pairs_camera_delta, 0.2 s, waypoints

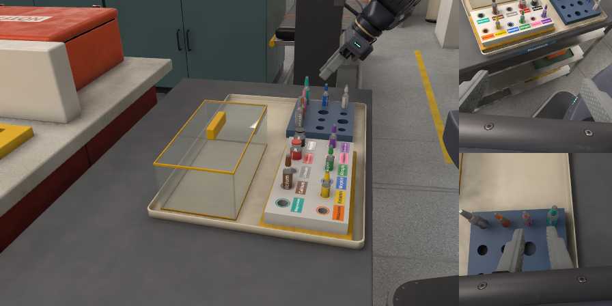R 236 -199 1032, -56 63 53, 23 -50 83, 26. L 431 -83 510, -47 30 83, 70 -45 56, 110. Camera 1287, -4 -86 -51

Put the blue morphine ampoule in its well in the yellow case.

R: position x=+9 y=-10 z=+18 rotation rx=+0.3 ry=+1.6 rz=+1.1 | L: position x=+0 y=+0 z=+0
